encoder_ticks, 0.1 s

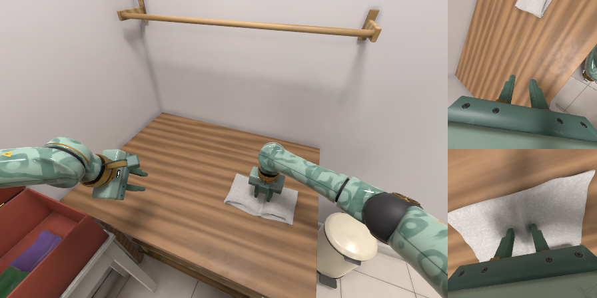R joints 62 18 -71 63 86 -97 94, 545 -144 44, 0 0 -100, -39 -92 0, 35. L joints 106 64 -118 124 74 -52 -11, 478 232 221, 45 -27 -85, -88 5 -48, 30. Torso joints 326. Base. Head 0 43. Camera 153 0 648, 73 0 -68, 0 -100 0
2751,2257,1240,2769,3031,950,3123,35,3251,2777,708,3460,2888,1453,1927,30,326,0,0,2048,2047,2537

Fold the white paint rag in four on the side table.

2751,2254,1240,2758,3034,948,3117,32,3251,2776,708,3460,2889,1453,1927,30,326,0,0,2048,2047,2537
